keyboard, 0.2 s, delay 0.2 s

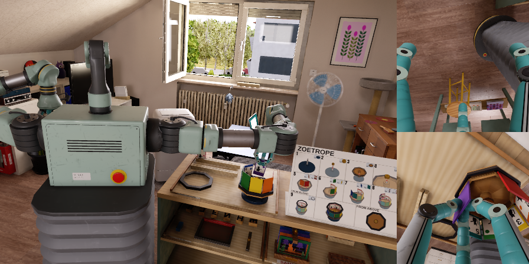R 323 554 1150, -11 99 4, -30 0 -95, 0, tips 0 -9 147, 7 4 144, -6 4 145. L -592 426 1113, 0 100 0, 100 0 10, 142, tips 0 82 147, 71 -41 147, -71 -41 147. Base. Camera 1588, 2 34 94, 100 -6 0

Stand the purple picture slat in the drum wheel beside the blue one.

R> f6 i1 e1 x1
